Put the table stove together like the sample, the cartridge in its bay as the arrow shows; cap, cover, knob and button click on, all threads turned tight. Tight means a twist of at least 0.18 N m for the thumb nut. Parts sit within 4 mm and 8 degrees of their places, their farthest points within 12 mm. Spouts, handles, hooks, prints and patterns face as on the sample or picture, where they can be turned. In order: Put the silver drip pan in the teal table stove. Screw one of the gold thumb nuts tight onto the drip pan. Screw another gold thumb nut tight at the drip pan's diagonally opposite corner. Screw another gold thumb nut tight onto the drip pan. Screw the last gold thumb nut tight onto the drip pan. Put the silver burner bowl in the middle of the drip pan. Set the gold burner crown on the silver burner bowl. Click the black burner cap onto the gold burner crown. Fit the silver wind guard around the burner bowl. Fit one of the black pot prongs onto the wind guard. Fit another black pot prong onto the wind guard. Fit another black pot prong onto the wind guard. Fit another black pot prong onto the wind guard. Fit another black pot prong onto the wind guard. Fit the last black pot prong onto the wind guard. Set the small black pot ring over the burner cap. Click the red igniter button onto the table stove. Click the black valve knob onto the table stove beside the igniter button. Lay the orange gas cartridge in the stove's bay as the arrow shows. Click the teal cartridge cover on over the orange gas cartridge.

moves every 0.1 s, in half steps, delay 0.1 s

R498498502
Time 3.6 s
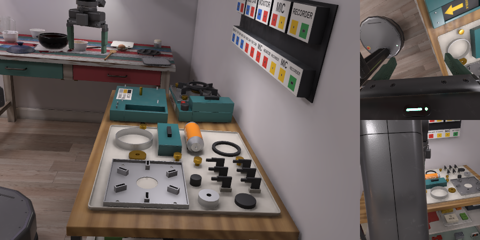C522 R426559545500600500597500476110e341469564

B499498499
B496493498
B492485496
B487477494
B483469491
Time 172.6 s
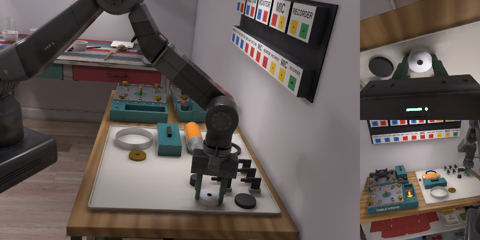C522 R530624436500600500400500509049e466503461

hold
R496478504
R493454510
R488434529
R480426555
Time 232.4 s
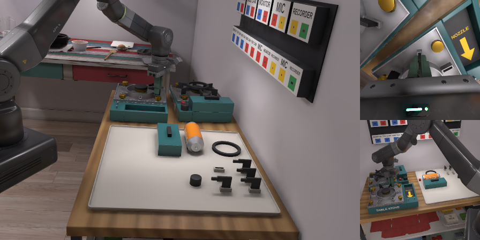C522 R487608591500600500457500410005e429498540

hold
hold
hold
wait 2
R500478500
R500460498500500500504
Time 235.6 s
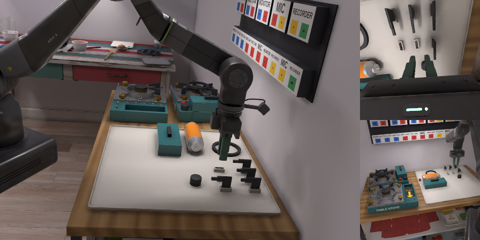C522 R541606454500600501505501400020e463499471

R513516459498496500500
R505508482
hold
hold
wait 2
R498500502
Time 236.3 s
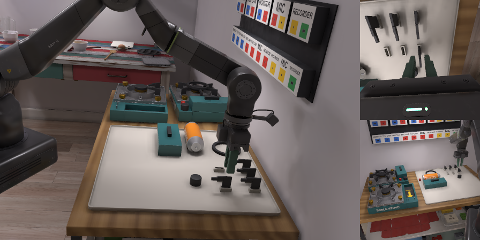C522 R543609449500600500507500400020e465502469

hold
hold
R498498502
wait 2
R498512500
R498528500
R498538500
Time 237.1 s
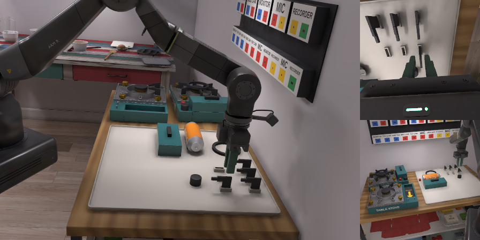C522 R543611449500600500507500400020e466504469

R498538500
R496536500
R498528500
R498514500
hold
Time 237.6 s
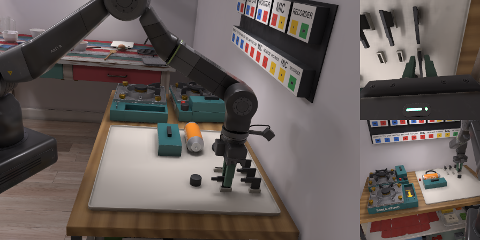C522 R543620449500600500507500400020e469508469

hold
R498498500500500500480
hold
hold
hold
hold
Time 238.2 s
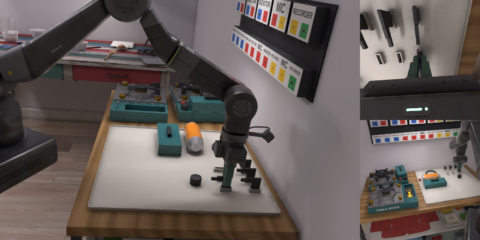C522 R543620449500600500507500400005e469508469

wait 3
R498480502
R498464506
R488458523500494500500
R479460547500486500500
R465460576500480500500
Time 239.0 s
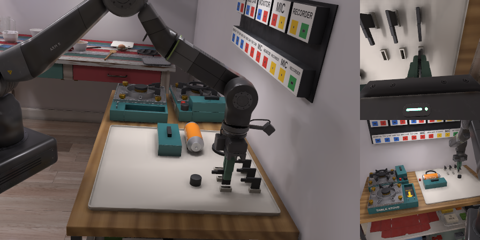C522 R541614452500600500510500401005e465502472

R455462599500474500500
R450464613500470500500
R448466619502468500500
R448470619502468500500
R446472619500468500500
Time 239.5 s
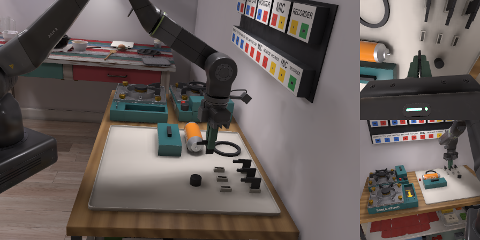C522 R529604480500600500536500407005e453489486

R448474619500468500500
R448474621500468500500
R446476621502470502500
R446478619502468502500
R448480619500468500500
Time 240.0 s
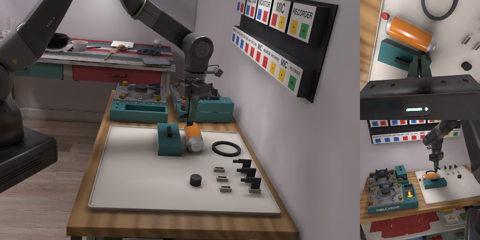C522 R515598513500600500561500421005e441483501

R446480621500468500500
R444482620502468500500
R446482619502468500500
R446484619500468500500
R448486621500468500500
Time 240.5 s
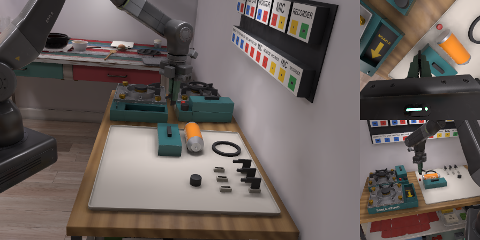C522 R500593545500600500582500443005e431482515

R446488621502468500500
R446488621502468500500
R446492621500468500500
R446494621500468500500
R446498621502468500500
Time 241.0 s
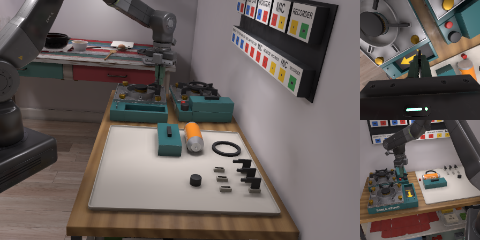C522 R486591578500600499595499470005e423486530

R446502621502468500500
R446508619502468500500
R448516615500468500500
R455528601500472500500
R464536582502478500500
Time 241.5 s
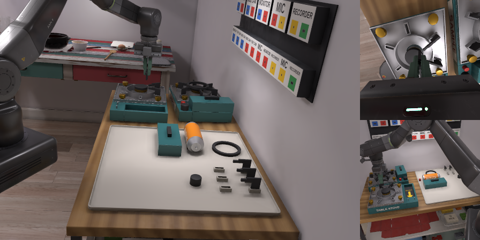C522 R472594610500600499600500500005e417498547

R479538549502488500500
R491534521502494500500
R496520504
hold
hold
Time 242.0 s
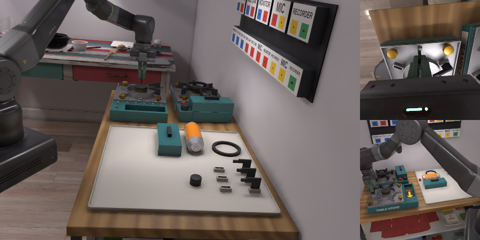C522 R467602620500600500600500509005e417504552

hold
R500498500
hold
R500500498
R500504498500502500500
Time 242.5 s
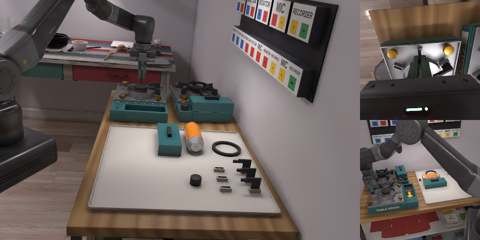C522 R468602620500600500600500509005e417504552

R502512498
R500516498
R500520498
R498526498
R498530498
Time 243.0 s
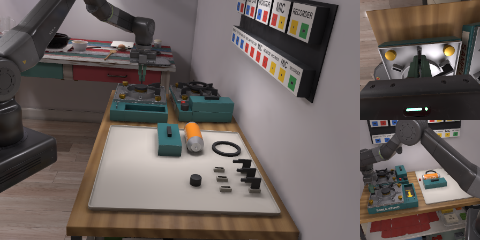C522 R468604620500600501600500508005e417505553

hold
hold
hold
R498508498
R498490498
R498486498
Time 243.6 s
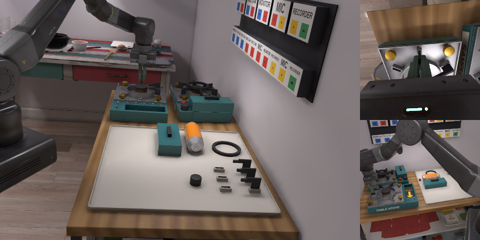C522 R468604620500600501600500508005e417505553

R498486498
hold
hold
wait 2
R498498496
hold
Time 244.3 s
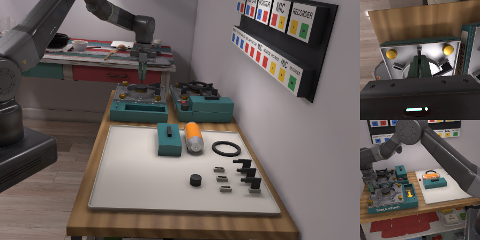C522 R468602620500600500600500508005e417504552

R500498496
hold
hold
hold
R498502500
R498506500500502498500
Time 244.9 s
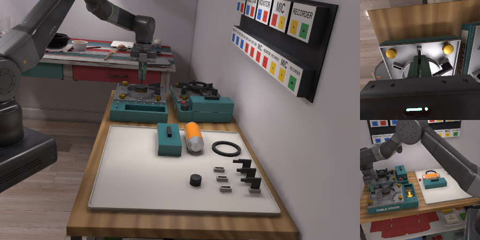C522 R468602619500600500600500508005e417504552

R498514500
R498518498
R500520498
R500520498
R500512498
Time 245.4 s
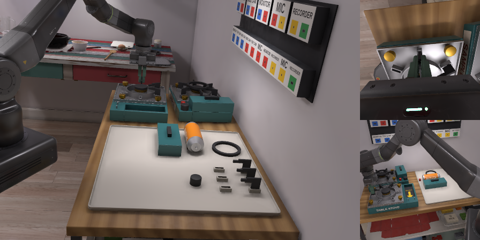C522 R468607619501600500600499507005e417506554

hold
hold
R498500498500500500511
hold
hold
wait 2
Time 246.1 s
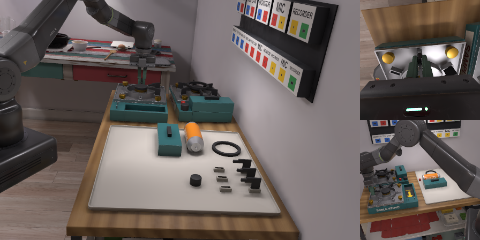C522 R468608619501600500600499507016e417507554

hold
hold
hold
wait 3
R500478498
R500458498500500500504
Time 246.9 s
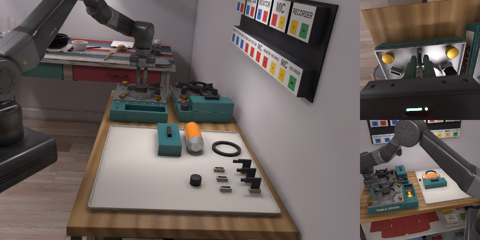C522 R468607619501600500600499507016e417506553

R505452490500502500500
R514462477500506500500
R531470450500514500500
R545478425500522498500
R559486404500530498500
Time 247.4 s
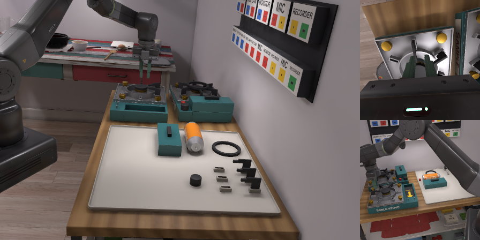C522 R474597610501600500600499497020e419498546

R565490392500534500500
R570494386500534500500
R572496387500534498500
R570500386500534498500
R570500386500536498500
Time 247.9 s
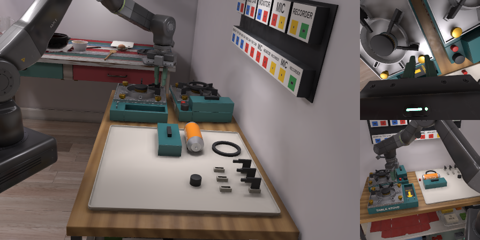C522 R493596580502600500594498466020e429491531

R570502386500536498500
R568502388500534498500
R568504388500534500500
R568504386500534500500
R570506386500534498500
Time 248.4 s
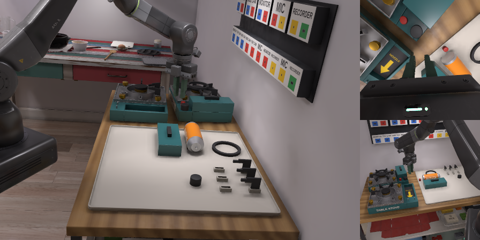C522 R513598550502600500578499437020e440490518

R570506388500534498500
R568506388500534498500
R568506388500534498500
R568508388502534498500
R570510388502534498500
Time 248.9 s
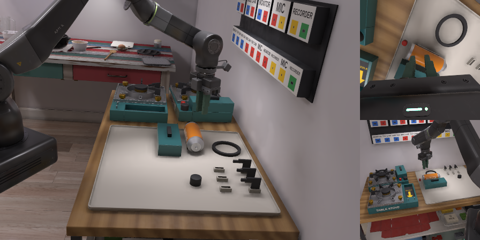C522 R533600520503600501554499416020e452494504

R568510388500536498500
R568512388500536498500
R568512388500534498500
R568514390500532498500
R561518398502530498500
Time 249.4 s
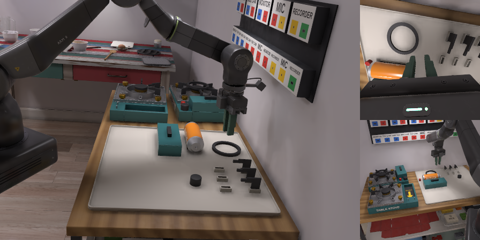C522 R552604490504600500524499403020e466505490

R554518411502528498500
R538518436500520498500
R521516463500512500500
R507508482
hold
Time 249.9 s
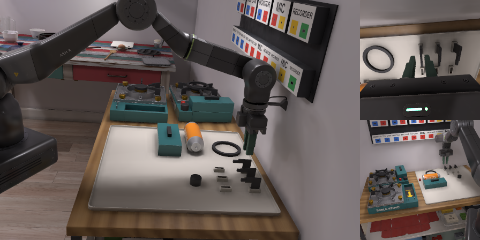C522 R562609475504600501508500400020e473515482

hold
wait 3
R498498502
hold
R498498502
hold
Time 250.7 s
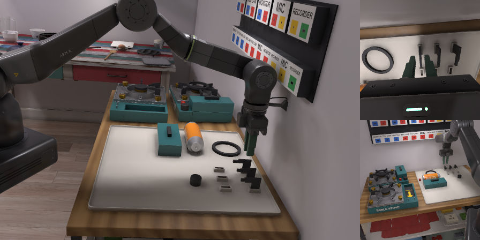C522 R562609476504600501508500400020e473515483

hold
R496512500500502498500
R496526498
R498536498
R498538498
R498536500
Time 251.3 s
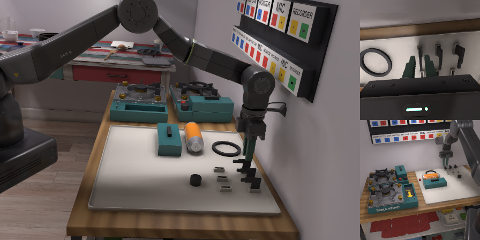C522 R562615475505600501508500400020e474518483

R498528500
R498514500
hold
hold
R498498500500500500480
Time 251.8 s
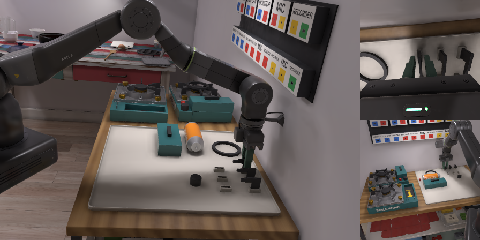C522 R562620475505600501508500400020e475520483

hold
hold
hold
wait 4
R496480500
R494464502500502500500
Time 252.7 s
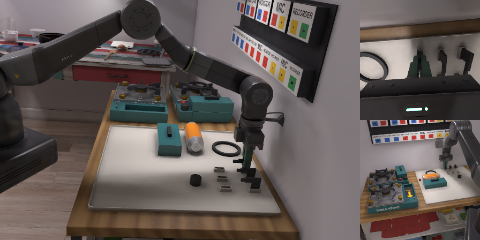C522 R561620475505600501508500400005e475519483

R485454515500508500500
R470454534500514500500
R450456559500524500500
R433462576500532502500
R422468589500538502500
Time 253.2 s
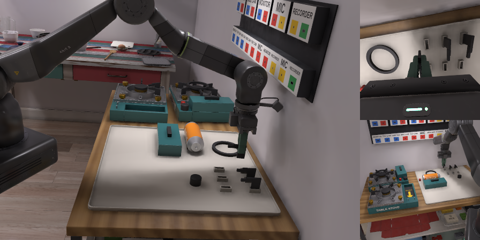C522 R554609485505600500493500400005e466506489

R418472593500540502500
R417476595502540502500
R417480595502540502500
R417482595500540500500
R415482596500540500500
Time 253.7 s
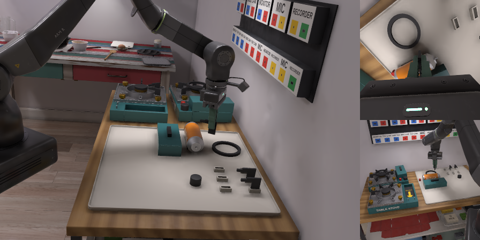C522 R532603510503600498458500409005e451492501

R415484596502542500500
R415486594500542502500
R417488595500542502500
R417490597500542500500
R415492596500540500500
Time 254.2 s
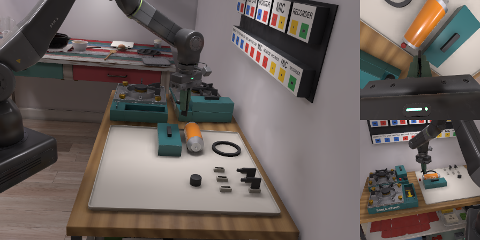C522 R509599536502600497427499432005e437485513

R415492596500540500500
R417494597500542500500
R417496595500542500500
R415498594500542500500
R418500593500540500500
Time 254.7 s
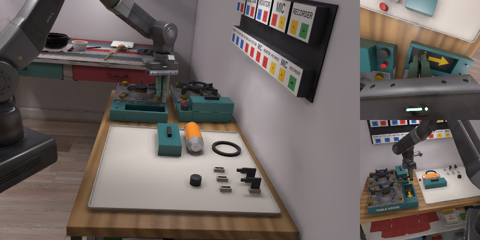C522 R487598562501600495407499465005e424483524

R428504581500536500500
R441508566500530500500
R461512545502520500500
R476514524502510500500
R489510507
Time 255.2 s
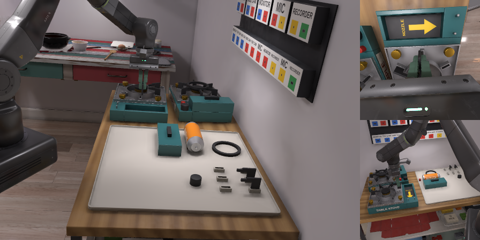C522 R471601580500600495400500490005e418486532

R496502502
hold
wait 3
R500498498
R500498496
hold
